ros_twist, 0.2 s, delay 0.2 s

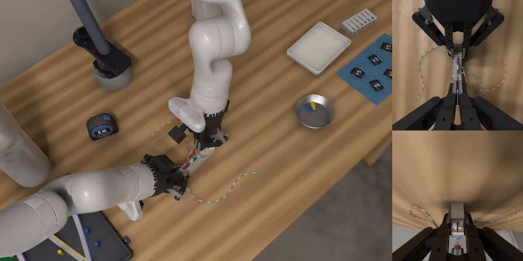R 350 -102 30, 4 62 -78, -100 6 0, 19. L 355 -25 87, -1 -21 -98, -100 6 0, 1. Camera 682 -313 948, -36 31 -88, 73 68 -6

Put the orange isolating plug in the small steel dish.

right_twist: {linear: {x: 0.000, y: 0.000, z: 0.000}, angular: {x: 0.00, y: 0.00, z: 0.00}}
right_gripper: {position: 0.000}
left_twist: {linear: {x: 0.000, y: 0.000, z: 0.000}, angular: {x: 0.00, y: 0.00, z: 0.00}}
left_gripper: {position: 0.000}
